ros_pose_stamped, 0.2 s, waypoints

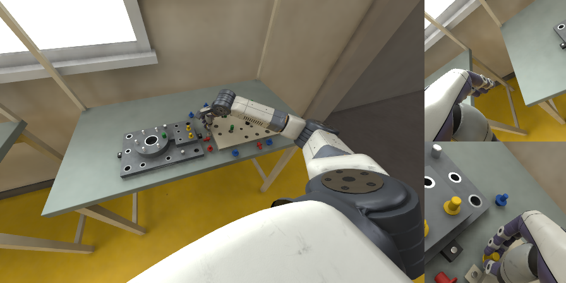R 589 -261 36, 0 0 -100, 100 8 0, 4, tips 15 36 124, 23 53 125, 6 57 125, -10 40 59, -21 40 54. L 373 399 325, 0 0 -100, -100 0 0, 96, tips 15 12 123, 21 -106 124, 4 -106 125, -13 -107 122, -28 -104 102. Base. Head -28 50. Camera 118 -36 541, 56 -30 -77, -47 -88 0
right_pose: {position: {x: 0.5890, y: -0.2615, z: 0.0356}, orientation: {x: -0.676, y: -0.736, z: -0.001, w: 0.000}}
right_gripper: {position: 0.0043}
right_thumb: {thumb_x: 0.0154, thumb_y: 0.0360, thumb_z: 0.1240}
right_index: {index_x: 0.0231, index_y: 0.0535, index_z: 0.1249}
right_middle: {middle_x: 0.0058, middle_y: 0.0571, middle_z: 0.1252}
right_ring: {ring_x: -0.0095, ring_y: 0.0401, ring_z: 0.0589}
right_little: {little_x: -0.0208, little_y: 0.0396, little_z: 0.0536}
left_pose: {position: {x: 0.3730, y: 0.3990, z: 0.3247}, orientation: {x: 0.707, y: -0.708, z: 0.000, w: 0.000}}
left_gripper: {position: 0.0960}
left_thumb: {thumb_x: 0.0150, thumb_y: 0.0120, thumb_z: 0.1231}
left_index: {index_x: 0.0211, index_y: -0.1057, index_z: 0.1242}
left_middle: {middle_x: 0.0040, middle_y: -0.1062, middle_z: 0.1253}
left_ring: {ring_x: -0.0126, ring_y: -0.1069, ring_z: 0.1215}
left_little: {little_x: -0.0282, little_y: -0.1044, little_z: 0.1022}
base: {forward: 0.0000, left: 0.0000, turn_left: 0.000}
head: {pan: -0.493, tilt: 0.875}

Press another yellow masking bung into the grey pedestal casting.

right_pose: {position: {x: 0.5949, y: -0.2234, z: 0.0872}, orientation: {x: -0.679, y: -0.734, z: 0.000, w: 0.002}}
right_gripper: {position: 0.0000}
right_thumb: {thumb_x: 0.0154, thumb_y: 0.0433, thumb_z: 0.1216}
right_index: {index_x: 0.0225, index_y: 0.0505, index_z: 0.1237}
right_middle: {middle_x: 0.0059, middle_y: 0.0517, middle_z: 0.1227}
right_ring: {ring_x: -0.0105, ring_y: 0.0417, ring_z: 0.0567}
right_little: {little_x: -0.0210, little_y: 0.0408, little_z: 0.0516}
left_pose: {position: {x: 0.3728, y: 0.3990, z: 0.3246}, orientation: {x: 0.706, y: -0.708, z: 0.000, w: 0.000}}
base: {forward: 0.0000, left: -0.0001, turn_left: 0.000}
head: {pan: -0.492, tilt: 0.875}
